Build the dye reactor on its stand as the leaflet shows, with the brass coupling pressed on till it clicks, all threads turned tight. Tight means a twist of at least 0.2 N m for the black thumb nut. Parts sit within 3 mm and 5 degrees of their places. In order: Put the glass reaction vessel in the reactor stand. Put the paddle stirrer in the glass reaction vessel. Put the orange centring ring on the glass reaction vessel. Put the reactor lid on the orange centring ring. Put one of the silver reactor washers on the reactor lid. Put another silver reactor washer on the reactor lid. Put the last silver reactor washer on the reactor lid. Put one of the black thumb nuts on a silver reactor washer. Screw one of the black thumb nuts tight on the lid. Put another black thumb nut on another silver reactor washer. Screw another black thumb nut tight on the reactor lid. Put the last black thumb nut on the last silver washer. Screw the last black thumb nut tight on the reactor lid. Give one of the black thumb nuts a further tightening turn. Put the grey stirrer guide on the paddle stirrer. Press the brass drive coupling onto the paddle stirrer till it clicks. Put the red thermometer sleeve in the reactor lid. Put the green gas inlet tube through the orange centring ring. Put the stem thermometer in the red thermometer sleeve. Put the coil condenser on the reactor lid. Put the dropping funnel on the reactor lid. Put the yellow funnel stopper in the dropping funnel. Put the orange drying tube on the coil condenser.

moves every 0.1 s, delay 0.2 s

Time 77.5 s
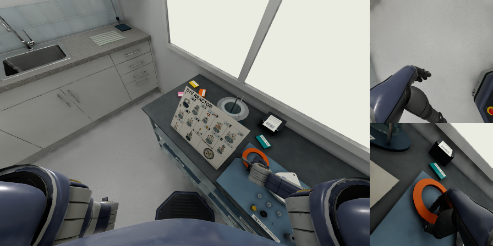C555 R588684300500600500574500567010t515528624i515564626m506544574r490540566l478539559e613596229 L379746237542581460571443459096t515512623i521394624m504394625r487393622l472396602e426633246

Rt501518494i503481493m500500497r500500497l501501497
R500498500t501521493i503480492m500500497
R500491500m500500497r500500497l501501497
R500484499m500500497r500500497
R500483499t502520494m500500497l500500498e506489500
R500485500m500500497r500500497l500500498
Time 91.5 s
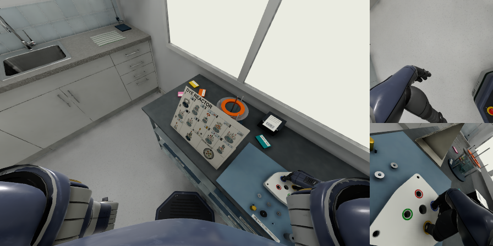C555 R629681277507599507433500574016t514526623i515571625m506543566r490539570l479540553e620567222 L378746237542581460571443459096t515512623i521394624m504394625r487393622l472396602e426633246

Rr500501508
Rr500499507
hold
hold
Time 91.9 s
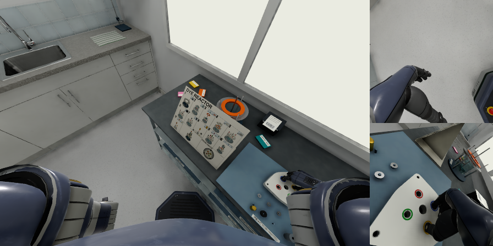C555 R629681277507599507433500574016t514526623i515571625m506543566r490540582l479540553e620567222 L378746237542581460571443459096t515512623i521394624m504394625r487393622l472396602e426633246

Rr500499506
Rr500500506
Rr500500506
Rr500501507
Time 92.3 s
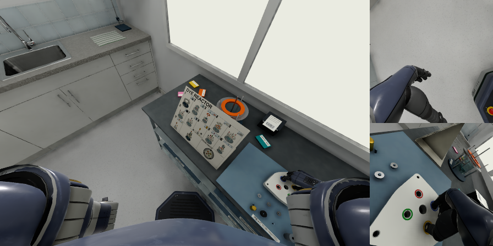C555 R629681278507599507433500574016t514526623i515571625m506543566r490539590l479540553e620567222 L378746237542581460571443459096t515512623i521394624m504394625r487393622l472396602e426633246

Rr500501506
Rr500501506
Rr500501506
hold
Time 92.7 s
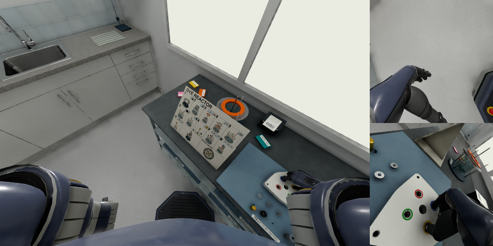C555 R629681278507599507433500574016t514526623i515571625m506543566r490540598l479540553e620567222 L378746237542581460571443459096t515512623i521394624m504394625r487393622l472396602e426633246

hold
Rr499503506
hold
Rr500503506
Rr500503506
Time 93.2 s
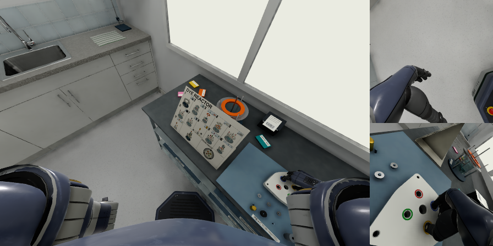C555 R629681278507599507433500574016t514526623i515571625m506543566r489543607l479540553e620567222 L378746237542581460571443459096t515512623i521394624m504394625r487393622l472396602e426633246

Rr500503505
Rr499503505
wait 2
Rr499506506
Rr500508507
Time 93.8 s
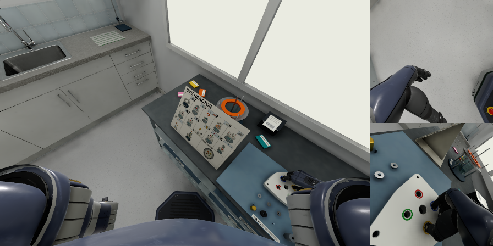C555 R629680278508599508433500574016t514526623i515571625m506543566r489544612l479540553e620566222 L378746237542581460571443459096t515512623i521394624m504394625r487393622l472396602e426633246

Rr500509507
Rr500511507
Rr500513508
Rr499515508
Rr498517509
R499500500r496518509
Rr495518509
Rr494518508
hold
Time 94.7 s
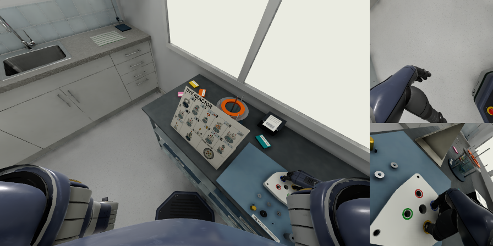C555 R629680278508599508433500574015t514528623i515572625m506543566r489546613l479540553e620566222 L378746237542581460571443459096t515512623i521394624m504394625r487393622l472396602e426633246

hold
hold
hold
R499492500
R499484500
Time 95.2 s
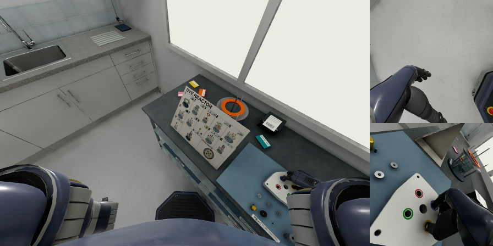C555 R629680278508599508433500574015t514529623i515573625m506543566r487548612l479540553e620566222 L378746237542581460571443459096t515512623i521394624m504394625r487393622l472396602e426633246

R501479500
R499478500
R498484499
hold
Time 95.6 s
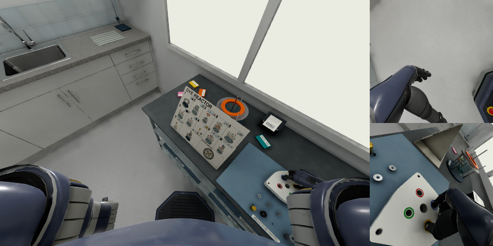C555 R629675277508599507433500574014t514530623i515574625m506543566r487551614l479540553e620560220 L378746237542581460571443459096t515512623i521394624m504394625r487393622l472396602e426633245

hold
hold
hold
R499497499499500501500
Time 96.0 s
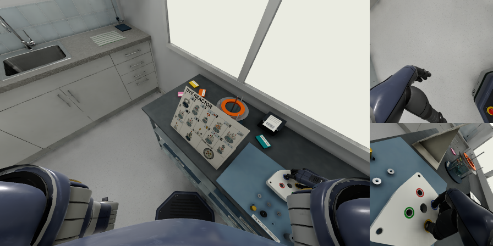C555 R629673277508599508433500574014t514530623i515575625m506543566r486552614l479540553e620559220 L378746237542581460571443459096t515512623i521394624m504394625r487393622l472396602e426633246

hold
R498496499
hold
hold
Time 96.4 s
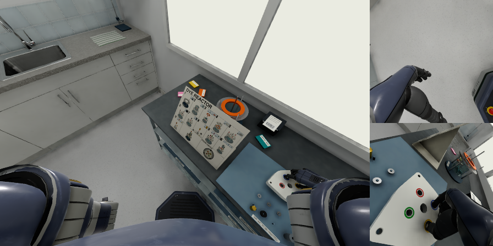C555 R629673277508599507433500574014t514530623i515575625m506543566r486552614l479540553e620559221 L378746237542581460571443459096t515512623i521394624m504394625r487393622l472396602e426633246

hold
Re499504496
R499497499500500501500e497506491
Re496509488
R498493499
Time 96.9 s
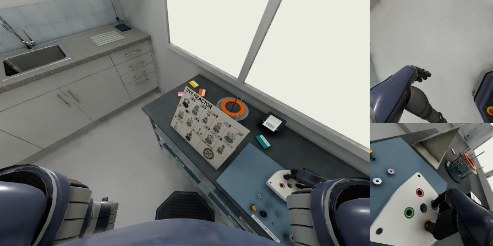C555 R629673277507599507433500574014t514530623i515575625m506543566r486552614l479540553e619561219 L378746237542581460571443459096t515512623i521394624m504394625r487393622l472396602e426633245

R498483500
R497471502
R496459507
R492453514
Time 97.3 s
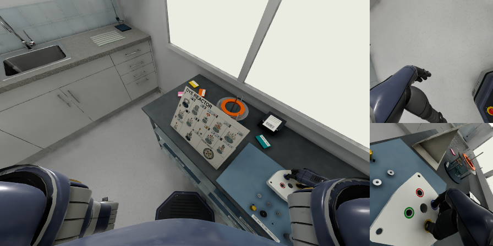C555 R629669278507599507433500574014t514530623i515575625m506543566r486552614l479540553e618557216 L378746237542581460571443459096t515512623i521394624m504394625r487393622l472396602e426633246

R487454524
R483460532499501501500
R481468540
R479475545e503487525
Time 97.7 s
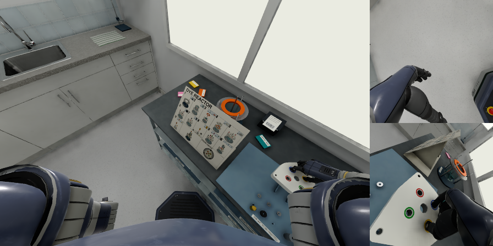C555 R625651286507599507433500574014t514530623i515575625m506543566r486552614l479540553e618542220 L378746237542581460571443459096t515512623i521394624m504394625r487393622l472396602e426633246

R477479547499501500500e504495525
R477481546e504499525
R477481546e503499528
R478481547499501501500e503501531
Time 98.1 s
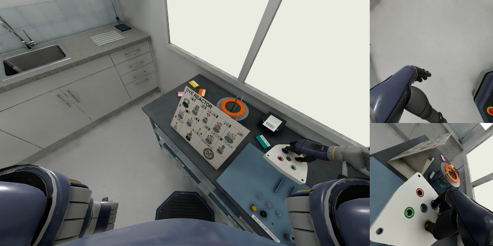C555 R616642305508600505434501575014t514530623i515575625m506543566r486552614l479540553e619539231 L378746237542581460571443459096t515512623i521394624m504394625r487393622l472396602e426633245

R478481547e502503532
R477482546e501504532
R477481546500501500500e499504533
R478480546e497504535
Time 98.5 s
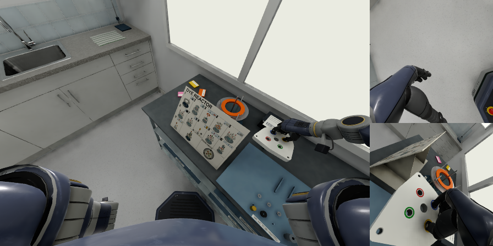C555 R607635327508600504435502576014t514530623i515575625m506543566r486552614l479540553e620540245 L378746237542581460571443459096t515512623i521394624m504394625r487393622l472396602e426633245

R477481546500501501500e495506538
R477481547499501501500e493507538
R477481547e491509538
R477481546500501500500e489511538
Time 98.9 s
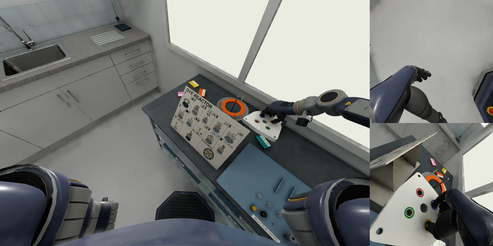C556 R598628347508600503435502576014t514530623i515575625m506543566r486552614l479540553e619542261 L378746236542581460571443459096t515512623i521394624m504394625r487393622l472396602e426633245

R477481546500501500500e485509540
R478481546e480505541
R478481546500501500500e475504543
R478486543e473507541
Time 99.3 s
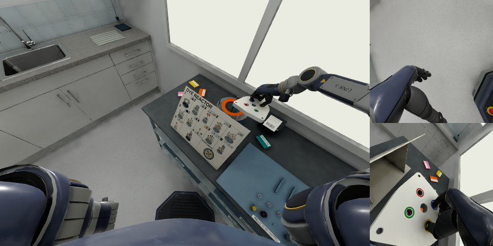C556 R588622369508600502436504577014t514530623i515575625m506543566r486552614l479540553e612546278 L378746236542581460571443459096t515512623i521394624m504394625r487393622l472396602e426633245

R481499537500501501500
R486510526
R493514512
R499511502500500500500
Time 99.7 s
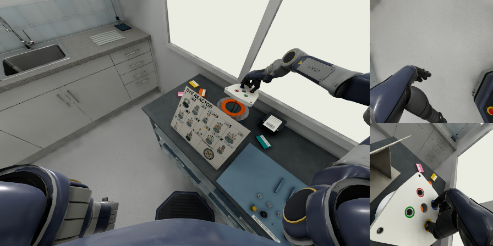C556 R580620387508600501437504578013t514531623i515575625m506543566r486552614l479540553e602551293 L379746236542581460571443459096t515512623i521394624m504394625r487393622l472396602e426633245

hold
R500498497
hold
hold
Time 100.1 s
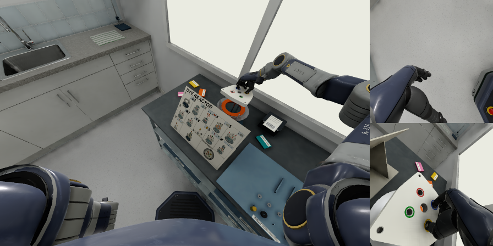C556 R579625389509600501437504578013t514531623i515575625m506543566r486553614l479540553e600553295 L378746236542581460571443459096t515512623i521394624m504394625r487393622l472396602e426633245

R499496499
hold
R499496498501500500500
R499496497503500500500
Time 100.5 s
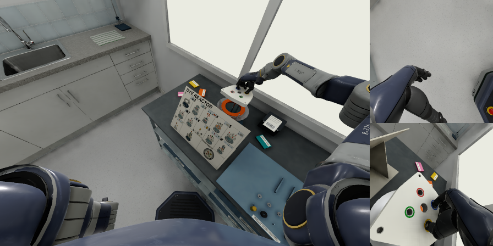C556 R580625389509600501437504578013t514531623i515575625m506543566r486553614l479540553e600553295 L378746236542581460571443459096t515512623i521394624m504394625r487393622l472396602e426633245

R500496496503500500500
R500496496503500500500
R500496497503500499500
R499496497503500499500
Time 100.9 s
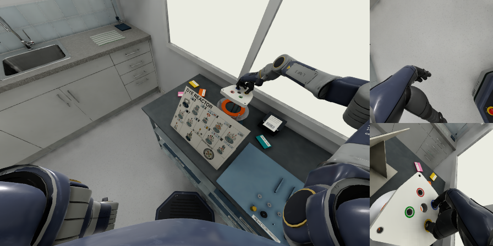C556 R580625389510599505437502578013t514531623i515575625m506543566r486553614l479540553e602553293 L378746236542581460571443459096t515512623i521394624m504394625r487393622l472396602e426633245

R499496497504500500500
R499496497504500500500
R500501498
R500508498501500500500
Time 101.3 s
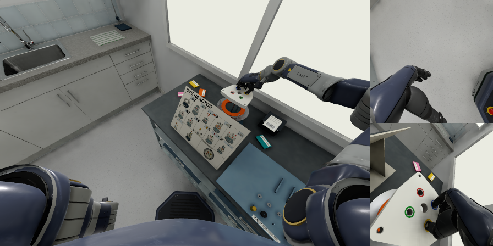C556 R580626388511599511437499578013t514531623i515575625m506543566r486553614l479540553e604552291 L378746236542581460571443459096t515512623i521394624m504394625r487393622l472396602e426633245

R499516498
R499520498
R499518498
R499513498
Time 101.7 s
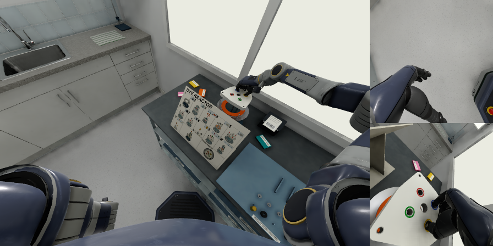C556 R580633388512598512437498578013t514531623i515575625m506543566r486553615l479540553e604556291 L378746236542581460571443459096t515512623i521394624m504394625r487393622l472396602e426633245

R499506498
hold
hold
hold
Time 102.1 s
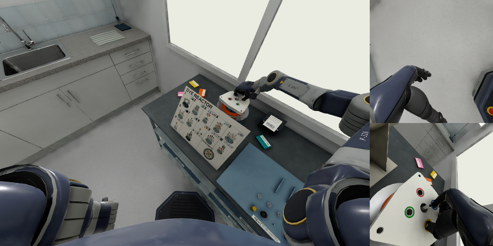C556 R580638388512598513437498578013t514531623i515575625m506543566r486553615l479540553e604560292 L378746236542581460571443459096t515512623i521394624m504394625r487393622l472396602e426633245

hold
hold
R499495497
hold
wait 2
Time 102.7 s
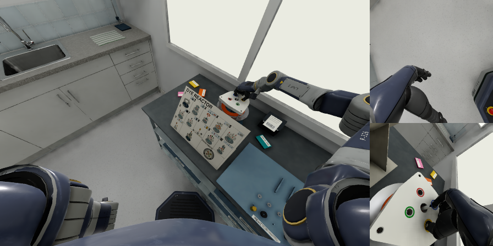C556 R580638388512598513437498578013t514531623i515575625m506543566r486553615l479540553e604559292 L378746236542581460571443459096t515512623i521394624m504394625r487393622l472396602e426633245

R500499499500501500500
R500501499501501500500
R499503498
R499503498
R499501498
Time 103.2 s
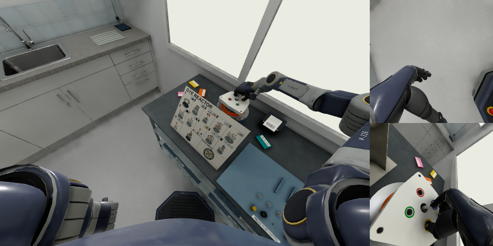C556 R580639388513598513438497578013t514531623i515575625m506543566r486553615l479540553e604560292 L378746236542581460571443459096t515512623i521394624m504394625r487393622l472396602e426633245

hold
R499496498
hold
R499497498
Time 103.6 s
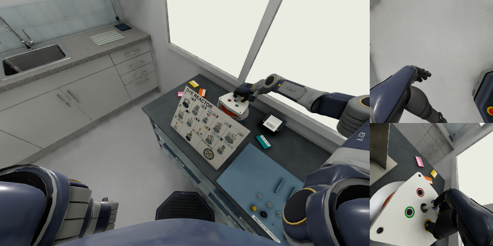C556 R580641388513598514438497578013t514531623i515575625m506543566r486553615l479540553e604561292 L378746236542581460571443459096t515512623i521394624m504394625r487393622l472396602e426633245

R499503498
R499509498
R499512498
R499512499
R500509499
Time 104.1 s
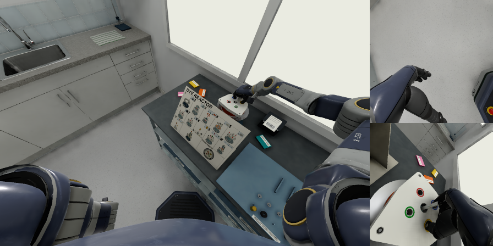C556 R580645388513598513438497578013t514531623i515575625m506543566r486553615l479540553e603564292 L378746236542581460571443459096t515512623i521394624m504394625r487393622l472396602e426633245

R499506498
R500501498
R499498497
hold
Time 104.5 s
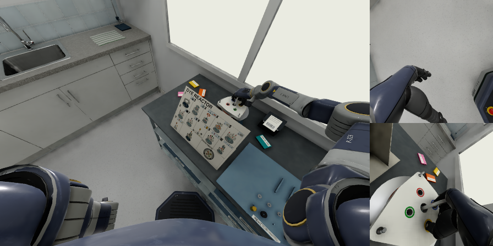C556 R580650389513598514438497578013t514531623i515575625m506543566r486553615l479540553e602567293 L378746236542581460571443459096t515512623i521394624m504394625r487393622l472396602e426633245

hold
R499500499500500500500t505532485i507455482r501499501
Rt502512496i502484497
Rt500499500i500501500r500501500
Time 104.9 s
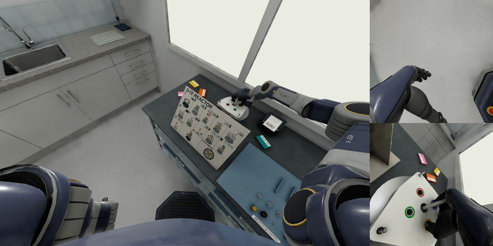C556 R580650389513598514438498578014t514530623i515575625m506543566r486552614l479540553e602567293 L379746236542581460571443459096t515512623i521394624m504394625r487393622l472396602e426633245

Rt500499500i500503500r499501500
Rt500499500i500504500
Ri500502500
Rt501494500m500500503r503489486l500500502
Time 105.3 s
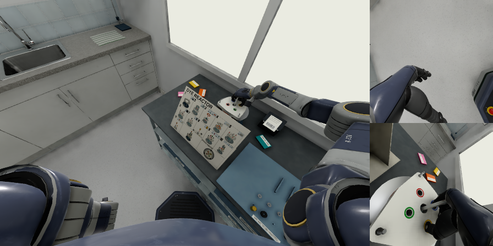C556 R580650389513598513438498578017t514528623i515577625m506543566r486552614l479540553e602567293 L379746236542581460571443459096t515512623i521394624m504394625r487393622l472396602e426633245

Rt502491500i500498500m500500505r505486472l500499504
R500499497t502490501i500497500m500500506r503488468l500499505
R501493497t502494501m500500506r501497470l499500505
R501486496t502502501i500496500r500502478
